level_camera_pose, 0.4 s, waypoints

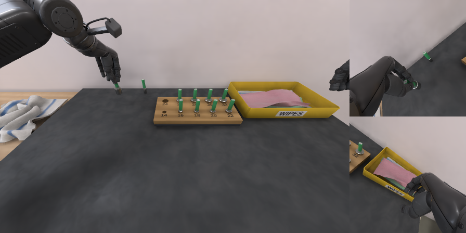R 417 146 247, 0 100 0, 5 0 100, 31, tips 15 24 124, 21 70 125, 4 70 125, -13 71 122, -28 72 109. L -221 196 414, -4 100 3, -5 3 -100, 1, tips 15 -37 124, 21 -50 125, 3 -57 126, -13 -47 121, -27 -49 109. Base. Head 0 22. Camera 305, 0 68 73, 100 0 0
R604537312500600500505500600031t500500500i500500500m500500500r500500500l500500500 L445549354496600503495503400001t500500500i500500500m500500500r500500500l500500500 B500500500 E500500

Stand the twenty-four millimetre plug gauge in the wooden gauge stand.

R604537312500600500504500600031m500499500 L462548351496600503489503401000t499489496i500503499m501509496 B500499500 E500501
